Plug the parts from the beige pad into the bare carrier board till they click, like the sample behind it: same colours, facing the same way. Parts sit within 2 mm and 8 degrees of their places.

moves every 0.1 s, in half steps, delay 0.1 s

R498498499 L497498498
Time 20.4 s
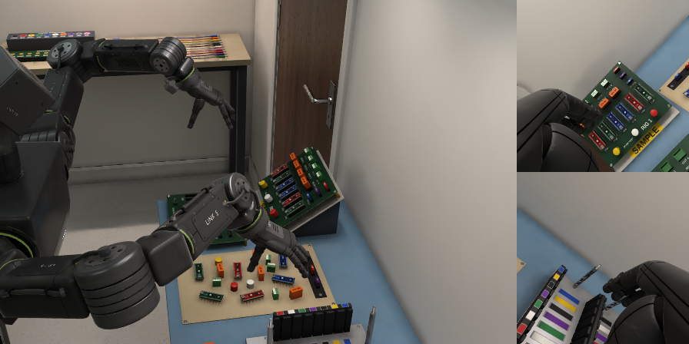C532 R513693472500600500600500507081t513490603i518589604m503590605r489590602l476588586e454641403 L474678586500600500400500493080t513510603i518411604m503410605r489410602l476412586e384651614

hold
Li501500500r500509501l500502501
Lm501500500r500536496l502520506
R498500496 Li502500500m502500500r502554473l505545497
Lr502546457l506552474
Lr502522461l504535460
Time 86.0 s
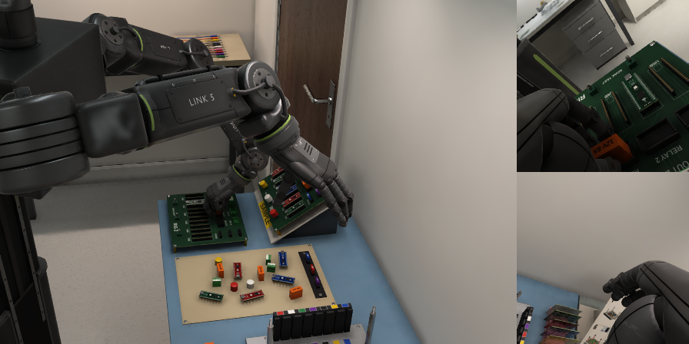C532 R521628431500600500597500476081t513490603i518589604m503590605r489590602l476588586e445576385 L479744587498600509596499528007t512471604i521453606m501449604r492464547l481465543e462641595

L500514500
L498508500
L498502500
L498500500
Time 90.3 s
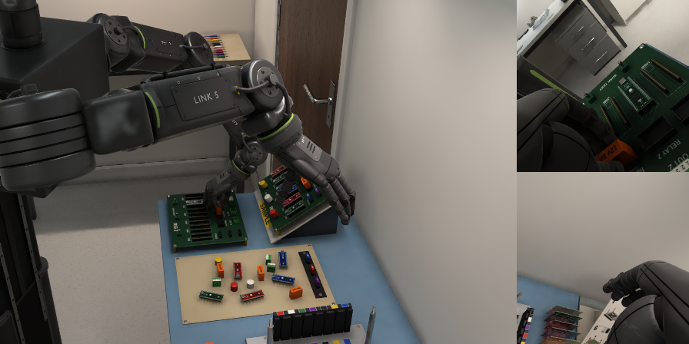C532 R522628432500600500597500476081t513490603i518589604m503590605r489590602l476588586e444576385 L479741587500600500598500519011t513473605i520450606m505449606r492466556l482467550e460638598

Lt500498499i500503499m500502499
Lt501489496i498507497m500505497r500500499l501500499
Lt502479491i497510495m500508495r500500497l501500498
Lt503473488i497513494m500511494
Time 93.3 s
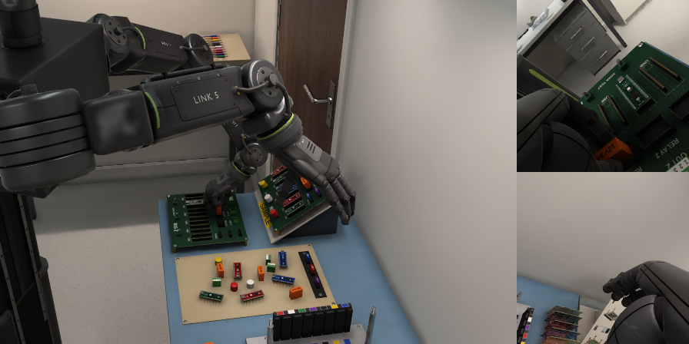C532 R522628432500600500597500476081t513490603i518589604m503590605r489590602l476588586e444576385 L479742587500600500598500519009t513473605i520451606m506450605r492465548l482465544e460639597

Lr500501502l501501502
Li500504499
Lr500500502
Lt501493498i500505498m500503498r500500501
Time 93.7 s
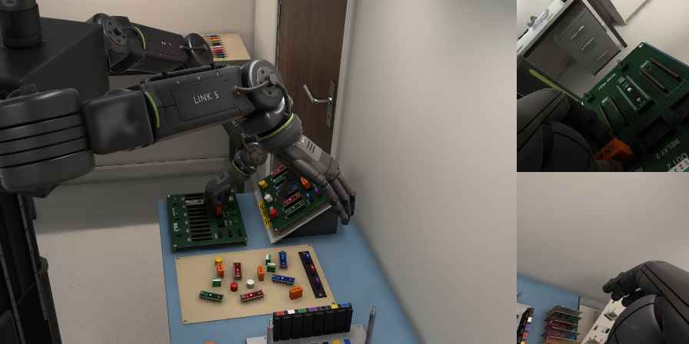C532 R522628432500600500597500476081t513490603i518589604m503590605r489590602l476588586e444576385 L479742587500600500598500519009t512473605i520451606m505451605r492465550l482466546e460638597

L498496500i499505498
L498492500r500500499
L498490498
L498488498l500499499
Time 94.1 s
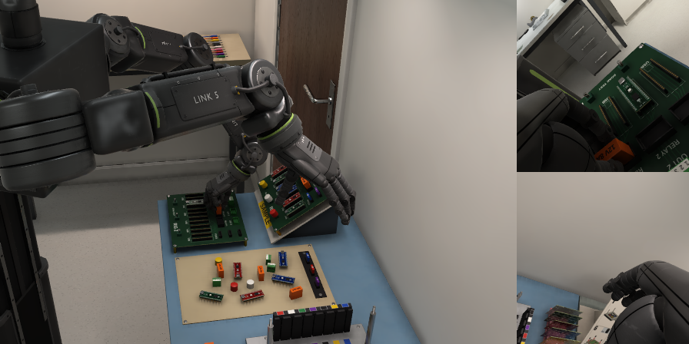C532 R522628432500600500597500476081t513490603i518589604m503590605r489590602l476588586e444576385 L479741587500600500598500519009t513473605i520452606m506451605r492465551l482466546e460638598

L498490498
L498492500
hold
hold
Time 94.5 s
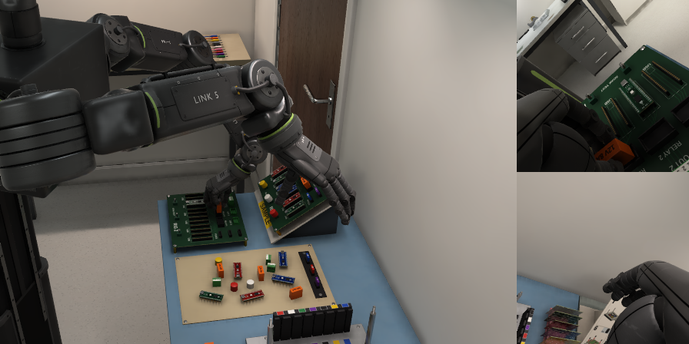C532 R522628432500600500597500476081t513490603i518589604m503590605r489590602l476588586e444576385 L479740587500600500598500519009t513473605i520452606m506451605r492465550l482466545e460637598

hold
L498498498500496500500
L498500496500494500500
L496504496
L496508496
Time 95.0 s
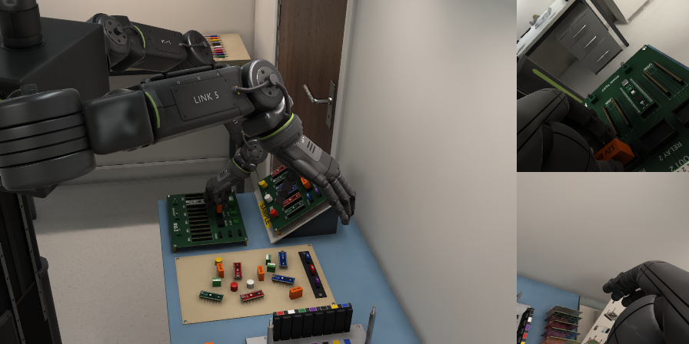C532 R522628432500600500597500476081t513490603i518589604m503590605r489590602l476588586e444576385 L479740587500600500598500521009t513473605i520452606m506451605r492465550l482466545e460637598

hold
L498504500
hold
hold
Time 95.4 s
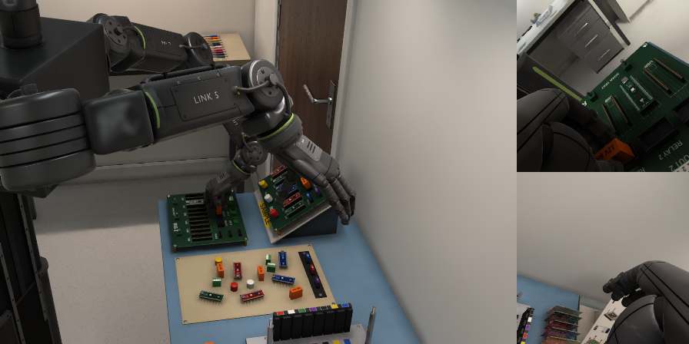C532 R522628432500600500597500476081t513490603i518589604m503590605r489590602l476588586e444576385 L479741587500600500598500521009t513473605i520452606m506451605r492465550l482466545e460638598

hold
L496500498t501489497i499505499m499504499
L496502498t502479492i498510496m499508496
L498508498t504469485i497516493m499514493r500499499
L498512498t504467483i497518492m499515492r500499498l500500499
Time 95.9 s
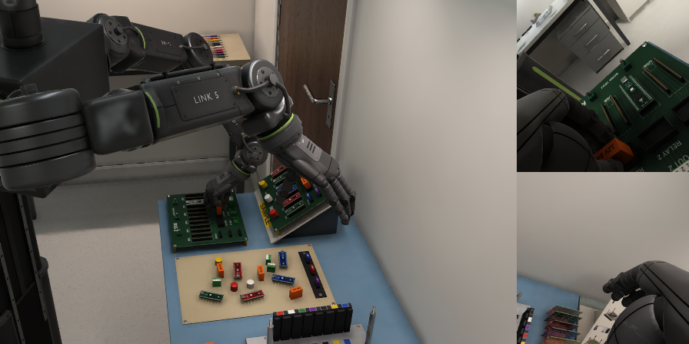C532 R522628432500600500597500476081t513490603i518589604m503590605r489590602l476588586e444576385 L479742587500600500598500521008t512472605i520452606m505451605r492465550l482466545e460639597

L498514498i496518492m498516492l500500498
L498516498m496515492r500499498
L498520498
L498524500l500499499
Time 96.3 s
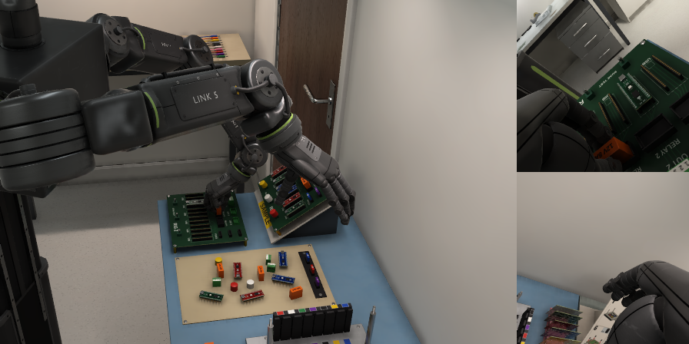C532 R522628432500600500597500476081t513490603i518589604m503590605r489590602l476588586e444576385 L479743587500600500598500522006t513471604i522453606m508452604r492464548l482466543e460640596

hold
L500522502500500500500
L500522502
hold
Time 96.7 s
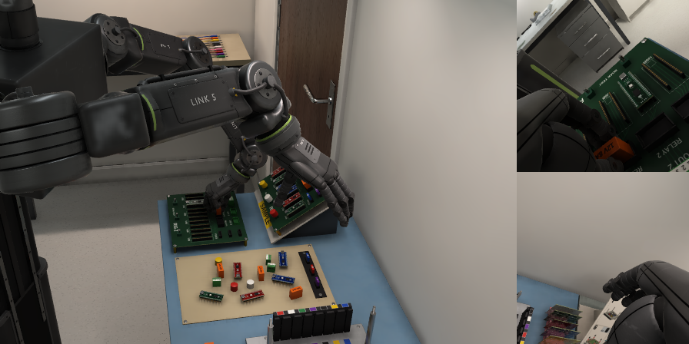C532 R521628431500600500597500476081t513490603i518589604m503590605r489590602l476588586e445576385 L478743587500600500598500522006t513472604i522454605m508453603r492464547l482465543e461640596

hold
L500510502t503469485i494514494m496512495r499500499
L500502502t502477491i495510496m497508497
L500500502t501482493i497508497m497506498
L498498498t502486495i500507497m499505498
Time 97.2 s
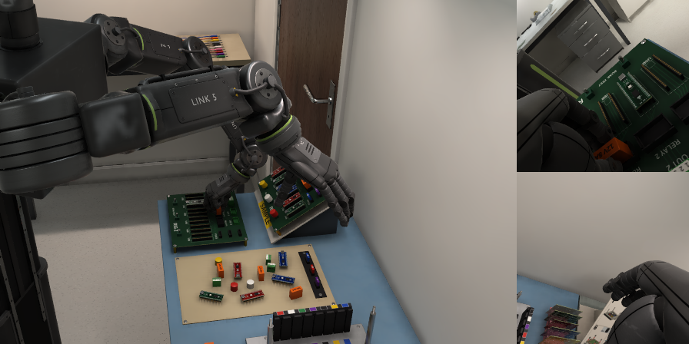C532 R522628432500600500597500476081t513490603i518589604m503590605r489590602l476588586e445576385 L478743587500600500598500522007t512472604i519453606m506452604r491464547l482465542e460640597

L498494498t502489497i500506498m499504499
L498490498t502491498i499505498m500504499
Lt501492498m500503499r500500501l500501501
Lt501493498i499505499m500503499
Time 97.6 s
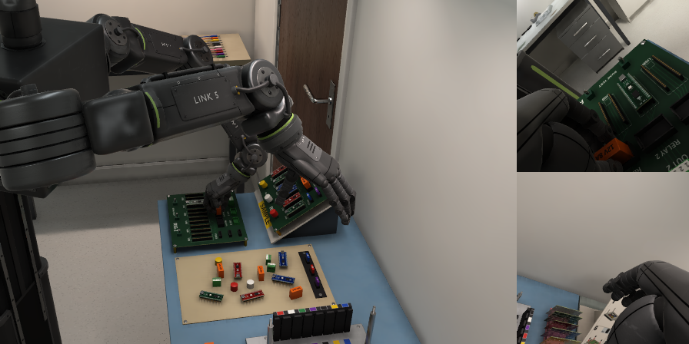C532 R522628432500600500597500476081t513490603i518589604m503590605r489590602l476588586e444576385 L479743587500600500598500522009t512473605i520452606m505451605r491464547l481465542e460639597

Li499504499r500501502l501501502
Lt501494499m500503499r500501502
Lt501495499r500501502l501501502
Lr500501502
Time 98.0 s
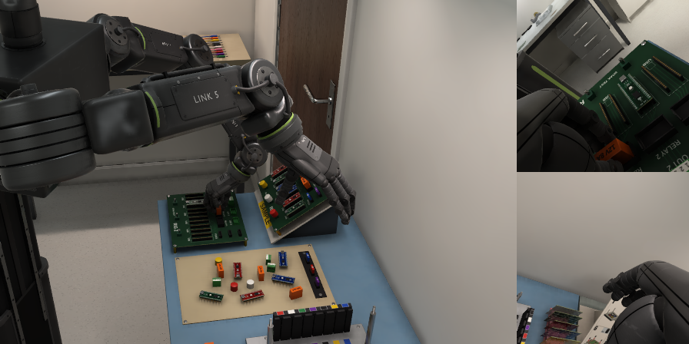C532 R522628432500600500597500476081t513490603i518589604m503590605r489590602l476588586e444576385 L479742587500600500598500522009t512473605i520452606m505450605r491465550l482466545e460639597

L498486494500498500500t500497499i500502499m500502499r500500501
L499466488500496500500t500500499i500499500m499500500r500500499l500499499
L499456474500474500500t500501500m500499500l500499499
L500456456500440500500t500502500i500498500m500498500
L503470436500408500500t500503500i500495500m500496500r500500501l500500501
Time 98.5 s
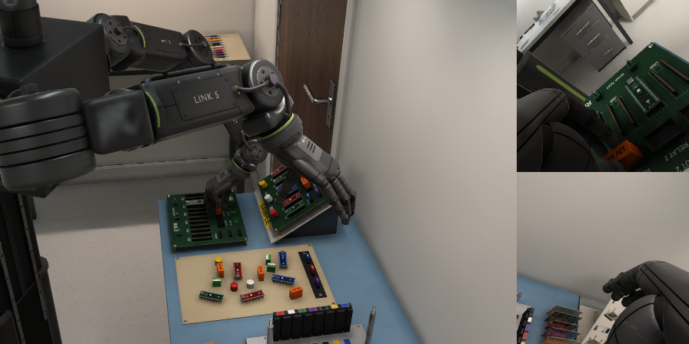C532 R522628432500600500597500476081t513490603i518589604m503590605r489590602l476588586e444576385 L479738585500600500596500529011t512474605i520451606m505450606r491465549l482466544e458635600

L504480422500386500500t500508500i500490500m500491500r500500503l501501502
L505490414500374500500t500508500i500489500m500491500l501501503
L505494408498368500500t500506500r500500503l500500502
L507496408498366500500l500500501
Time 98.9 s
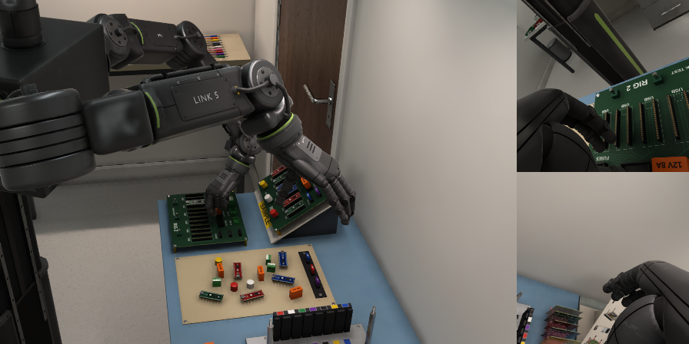C532 R522628432500600500597500476081t513490603i518589604m503590605r489590602l476588586e444576385 L480735573500600501562499578027t512481605i520441606m505441606r491465552l482467547e454632603

L505496406498366500500i500499500r500500502l500500501
L505498406498366500500l500500501
L505498408498366500500l500500501
L505500408498366500500r500500501l500500501
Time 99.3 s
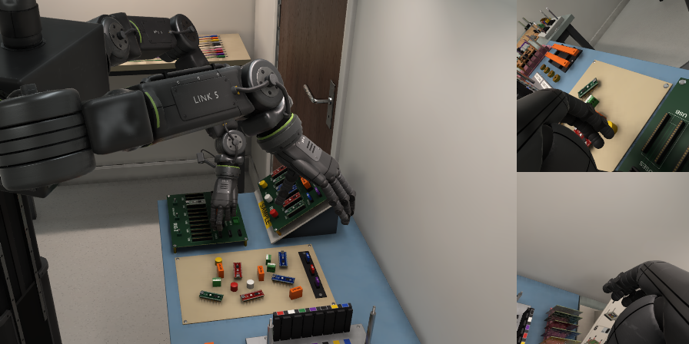C532 R522628432500600500597500476081t513490603i518589604m503590605r489590602l476588586e444576385 L481735558500600501494499600031t512483605i520438606m505439606r491465554l482466548e450629606

L505502408498366498500
L505504412500366498500
L502508418500366500500r500501501l501500501
L498514430502366500500
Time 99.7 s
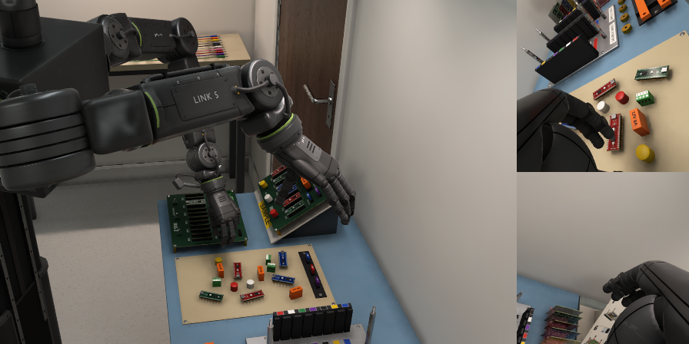C532 R522628432500600500597500476081t513490603i518589604m503590605r489590602l476588586e444576385 L483735543500600499428501570031t512483605i520438606m505439606r491465555l482467549e451635604

L497520442502366500500
L494522456502374500500l500501501
L494524470502386500500
L493522484502412500500
